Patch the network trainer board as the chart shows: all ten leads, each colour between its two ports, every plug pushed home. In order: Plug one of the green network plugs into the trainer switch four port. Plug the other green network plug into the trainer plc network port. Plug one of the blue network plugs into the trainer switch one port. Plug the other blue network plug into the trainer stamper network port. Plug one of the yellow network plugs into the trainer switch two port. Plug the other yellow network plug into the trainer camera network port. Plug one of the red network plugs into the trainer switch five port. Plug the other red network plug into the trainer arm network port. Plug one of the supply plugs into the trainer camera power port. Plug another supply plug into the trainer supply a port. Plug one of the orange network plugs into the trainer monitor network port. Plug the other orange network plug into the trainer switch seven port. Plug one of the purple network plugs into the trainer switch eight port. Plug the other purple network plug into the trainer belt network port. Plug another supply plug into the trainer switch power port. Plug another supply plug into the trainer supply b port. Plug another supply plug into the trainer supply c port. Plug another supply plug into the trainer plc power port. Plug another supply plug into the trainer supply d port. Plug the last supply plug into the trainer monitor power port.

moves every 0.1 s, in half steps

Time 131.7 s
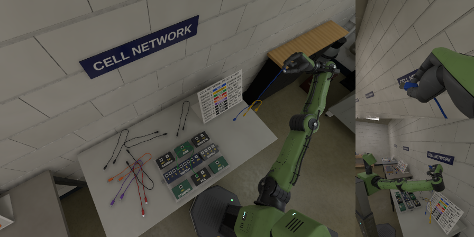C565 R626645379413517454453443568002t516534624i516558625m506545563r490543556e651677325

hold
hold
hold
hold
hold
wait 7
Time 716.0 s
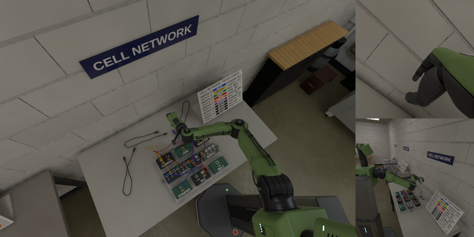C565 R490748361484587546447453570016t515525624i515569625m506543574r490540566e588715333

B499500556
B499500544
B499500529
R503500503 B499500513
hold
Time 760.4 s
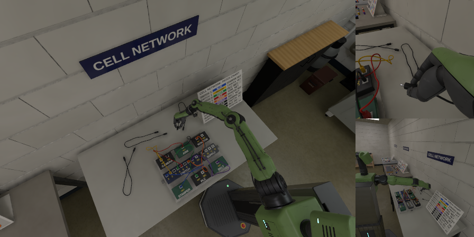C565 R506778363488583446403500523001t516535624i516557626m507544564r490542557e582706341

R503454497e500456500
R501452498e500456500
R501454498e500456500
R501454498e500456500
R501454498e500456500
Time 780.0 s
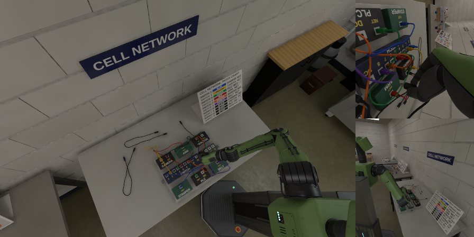C565 R542773312455568558425507434002t516534625i516556625m507544564r490543556e648721323

R500500500
hold
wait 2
R500500500
hold
hold
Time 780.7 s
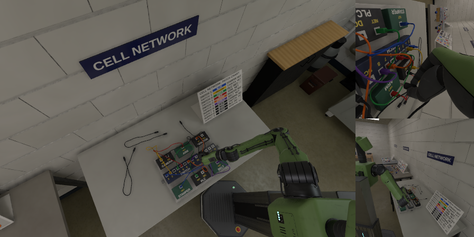C565 R542774312455568558425507434002t516534625i516556625m507544564r490543556e648721323

R496518505499500503500
R493538509498502504500
R493552509499502505500
R492556507499502505500
R496554505499502505500
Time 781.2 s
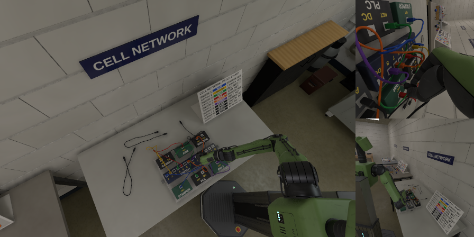C565 R540785314453567557424503435002t516534625i516556625m507544564r490543556e648728316

R498548501
R498540501499502503500
R500534500t501509498r500499501
R501526497t500509498
R501520497
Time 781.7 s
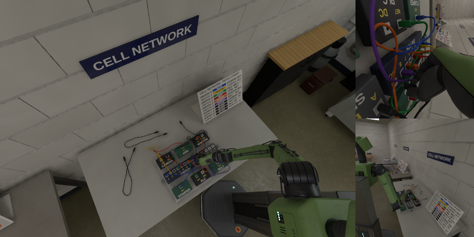C565 R540795314453567558423501436002t516534625i516556625m507544564r490543557e648733308

R502512499
hold
Rt500510497
Rt501512496i502490497r500501499
R500502500500500500500t500509497i501492498
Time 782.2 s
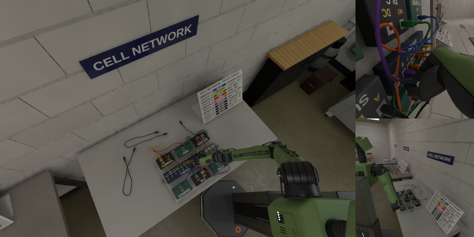C565 R540796314453567558423501436001t515535625i516557626m507544564r490543556e647734307

R503506501497500502500
R504508500494500506500
R504510500r500499501
R502508499
R499506498
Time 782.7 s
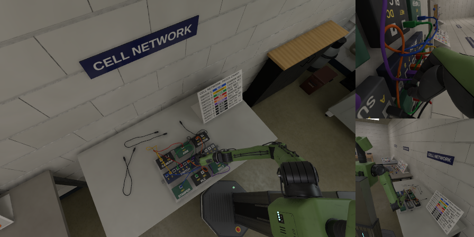C565 R540798314451567556423497436001t514535624i516557626m507544564r490542557e648734306

hold
R501504502t502511497i502489496
R504504502t502512496i502487495m500501499r500501499
R504504502t502514496i502486495
Rt502516495i503484494
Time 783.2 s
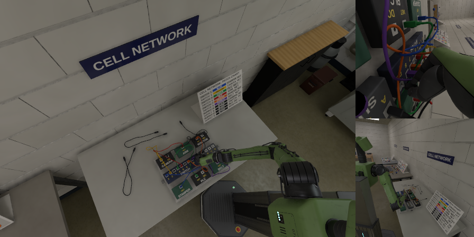C565 R540798314451567556423497436001t514535624i516557626m507545563r490543556e648734306

Rt502517494i503483493
Rt502518494i503481493
R501502502
R501498502t503517494
R500494500
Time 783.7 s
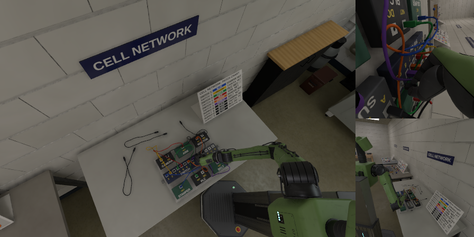C565 R540798314451567556423497436000t514536624i516557626m507545563r490543556e648734306

R499494498
R496496498t502513496i503486495
Rt501509498i502490497
hold
hold
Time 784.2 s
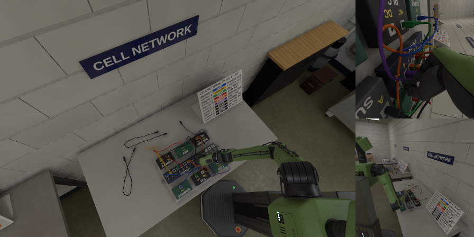C565 R540797314451567556423497436002t514535625i516557626m507545563r490543556e648734306

R499500498m500499501
R498500497
R498502497
R499504498
R500504500
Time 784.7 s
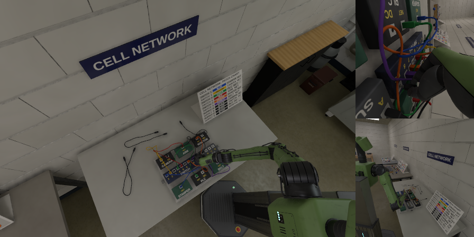C565 R540798314451567556423497436001t514535625i516557626m507544564r490543556e647735306

R500504500
R503504501
R503504501t502512496i502489496
Rt502513496i502487496
R501504502t502515495i502485494m500501499
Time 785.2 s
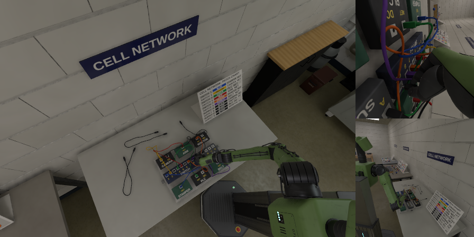C565 R540798314451567556423497436000t514535625i516557626m507544564r490543556e647735305

Rt502516495i502483494
Rt503518494i503481493
Rt504520493i504480492
R505504501
R508504502t503519493
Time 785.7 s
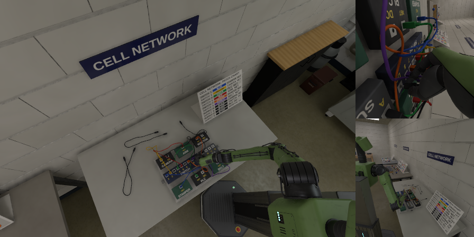C565 R540798313450567556423496436000t513537624i526555626m507545563r490543556e647735305

R511506503
R511506503501498497500
R508504502i493485494
Rt508508498i492491496
Rt509503500i492495498
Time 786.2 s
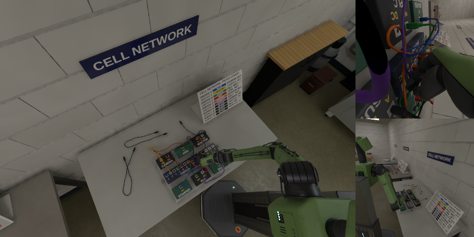C565 R542799314451567556424497435000t506541622i521555626m507545563r490543556e649734306

R499498498500500500500t510504500i495492497
hold
Rm500499501
hold
hold
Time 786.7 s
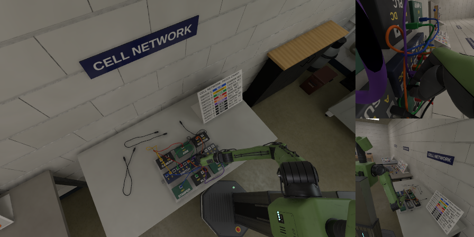C565 R542799314451567555424497435000t510535625i517557627m507544563r490543556e649734306

R497500495
R495500491
R495500491
R496500493t505512497i501487496
R497502495500500500500t505511497i501488496
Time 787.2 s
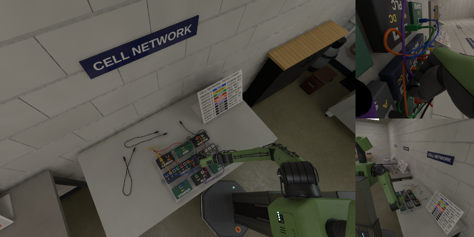C565 R541799312451567556424497436000t510535625i516556627m507544564r490543556e648735304

R498504497t505512497r500499501
R499506498t506513497i502488496
Rt506515496i502487495
R503504501t507517495i503485494m500501499r500501499
R504506502t507518495i503483494
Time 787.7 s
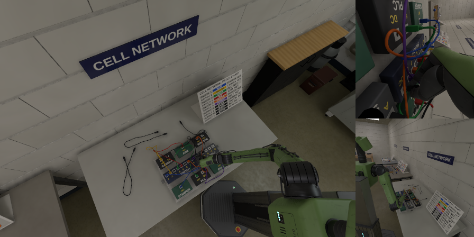C565 R540799312450566556424497436000t509535625i517555626m507545563r490543556e648736303

Rt508520494i503482493
Rt508521493i503480492
Ri503479491
hold
hold
R505504504
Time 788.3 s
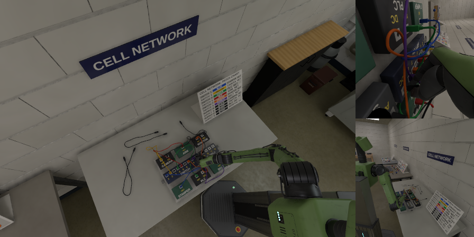C565 R541800312450566556424497436000t508536624i516555626m507545563r490544556e648736303

R507504508
R508504509
R508506509
R507506508
hold
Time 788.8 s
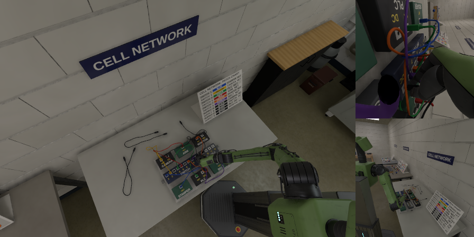C565 R541799313450567555424496435000t509536625i516556627m507545563r490544556e649735305

hold
hold
R501500502
R498496501
R494496501
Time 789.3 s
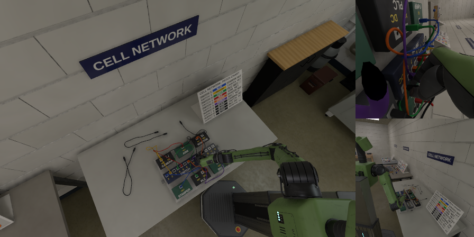C565 R541799313450567555424497435000t510536625i516556626m507545563r490544556e649735305

R490496503
Rt506516495i503484494
Rt506512497i502489496
hold
hold
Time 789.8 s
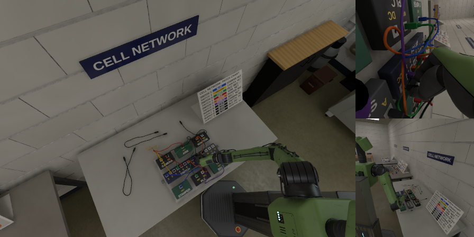C565 R540798313451567556423497436001t511535625i517556626m507545563r490544556e648735305

Rt505512497m500499501r500499501
hold
R500498500
R500496500
R501496497
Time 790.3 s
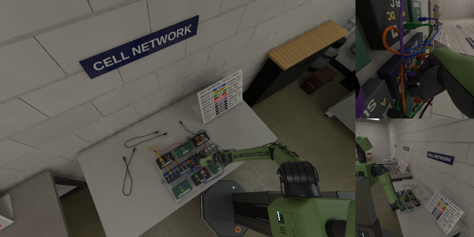C565 R540798313451567556424497436000t511535625i517556626m507544564r490543557e648735305

hold
hold
hold
R499494498
R499488498
hold
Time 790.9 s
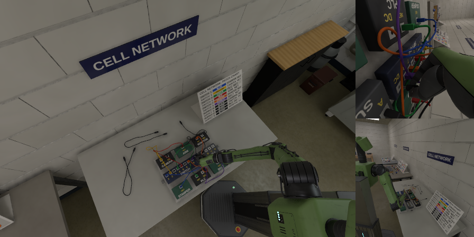C565 R540796313451567556424497435000t511535625i517556626m507544564r490543557e648734306

hold
hold
R501504502496500505500
R504510502492498510500
R504510502493498509500
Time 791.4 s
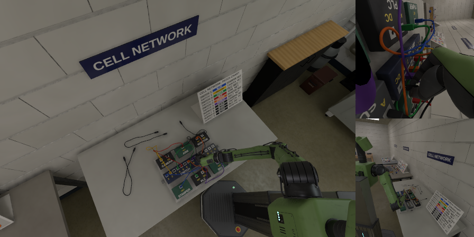C565 R541798313447567553424492435000t511535625i517556626m507544564r490543557e649734306

R501508502
R500506500
R499504498
R500504500
R501504502
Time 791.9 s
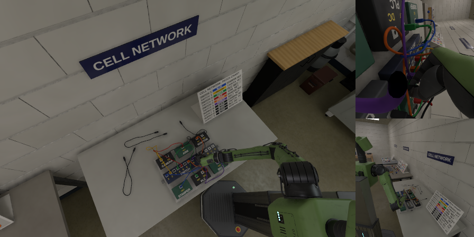C565 R541799313447566552425491435000t511535625i517556626m507544564r490543557e649734306

R503504501t505513496i501488496
Rt505515495i501486495
Rt505517495i502484494m500501499r500501499
R501502502t506518494i503482493
Rt507521493i504479492
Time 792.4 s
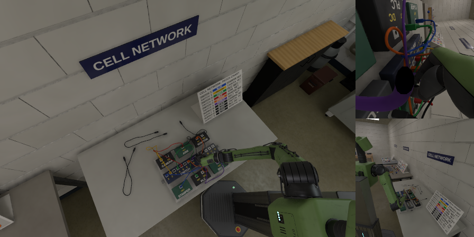C565 R541799313447566552425491435000t510535625i516556626m507545563r490543556e649734306

R498504501
R497508499500502500500t506521493
hold
hold
hold
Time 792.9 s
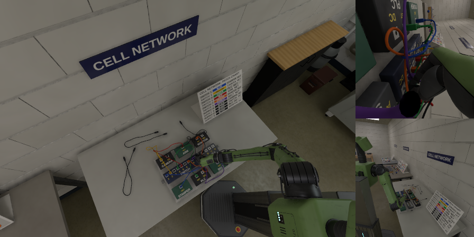C565 R540799313447566553424490435000t509536624i516556626m507545563r490544556e648735305

R502500503
R502496503
R501492502
R500490500502498499500t507516495i503484494
Rt506511497i502488496
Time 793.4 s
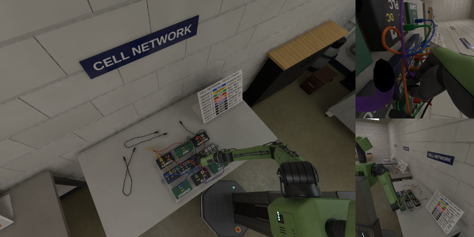C565 R541798313447566553425491435000t510536625i517556627m507545563r490544556e649734306

R500498500500500500500
hold
Rm500499501r500499501
R499500498498502501500
R498498501489506502500
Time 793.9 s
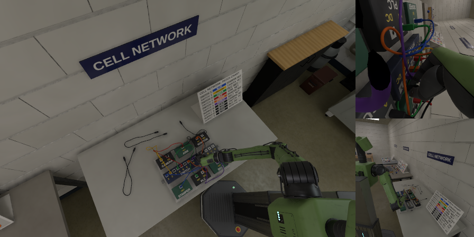C565 R541798313447568552424490436000t511535625i517556627m507544563r490543557e649734306

R498498504480510502500
R497498507477514500500
R496498505477514500500
R497498502487508501500
hold
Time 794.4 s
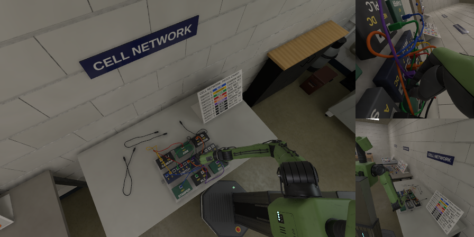C565 R540798314451575544419479446000t511535625i517556627m507544564r490543557e648733309

hold
R499502498
R499504498503498501500
R500504500
R500504500
R500504500t505513497i501488496
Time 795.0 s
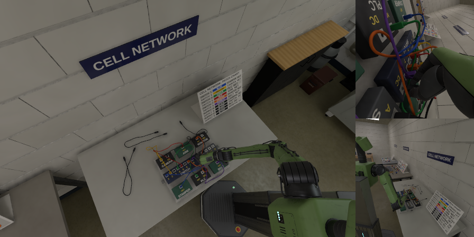C565 R540798314451574545419480445000t510535625i517556627m507544564r490543557e648733308

R500504500500500500500t505512497
Rt506514496i502487495
Rt506516496i502485495
Rt507518495i503483494m500501499r500501499
Rt507519494i503482493
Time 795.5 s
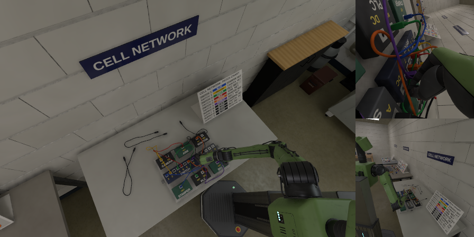C565 R540799314451574545419480445000t509535625i516556627m507545563r490543556e648733308

Rt507522492i504479491
R503502501502496503500
R504500500502492508500t507519494i503482493
R504500500501494506500t507514497i502487496
R502502499t507512497i502488496
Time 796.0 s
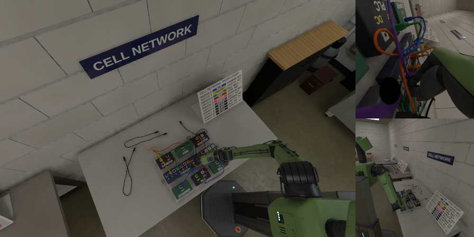C565 R541799314446572544422477442000t509536625i516556627m507545563r490544556e649733308

R500504500
R500506500t506513497i502486496
Rt507515496i503485495
Rt507517495i503483494
Rt507519494i503481493
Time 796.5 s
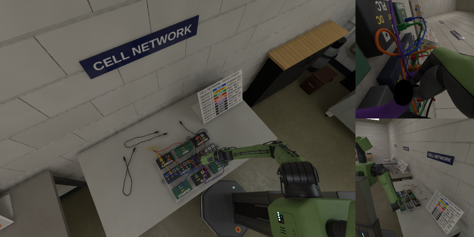C565 R541799314446572544422477442000t509536625i517556627m507545563r490544556e648733308

Rt507521493i503479492
Rt508522492i504478491
hold
R498502501500504496500t508522493
R496502500498510489500
